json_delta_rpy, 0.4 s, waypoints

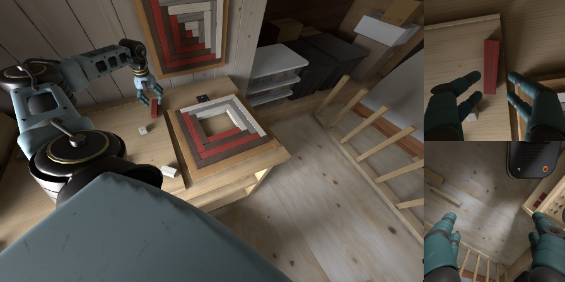R 310 -350 210, 0 0 -100, 0 100 0, 112, tips 19 -66 131, 19 66 131, -19 66 131, -19 -66 131. L 381 613 80, -1 -1 -100, 78 -63 0, 40, tips 18 28 131, 19 -28 131, -19 -28 131, -19 28 131. Base. Head 38 55. Camera 108 46 552, 45 35 -82, 61 -79 0

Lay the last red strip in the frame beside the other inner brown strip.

{"right": {"thumb": {"thumb_x": 0.0, "thumb_y": 0.1, "thumb_z": 0.0}, "index": {"index_x": 0.0, "index_y": -0.1, "index_z": 0.0}, "middle": {"middle_x": 0.0, "middle_y": -0.1, "middle_z": 0.0}, "ring": {"ring_x": 0.0, "ring_y": 0.1, "ring_z": 0.0}}, "left": {"position": {"x": -1.2, "y": 10.7, "z": 0.0}, "rotation": {"roll": 0.0, "pitch": -0.1, "yaw": -2.7}, "thumb": {"thumb_x": 0.0, "thumb_y": -0.4, "thumb_z": 0.0}, "index": {"index_x": 0.0, "index_y": -0.2, "index_z": 0.0}, "middle": {"middle_x": 0.0, "middle_y": -0.2, "middle_z": 0.0}, "ring": {"ring_x": 0.0, "ring_y": 0.2, "ring_z": 0.0}}, "head": {"pan": -0.1, "tilt": 0.0}}
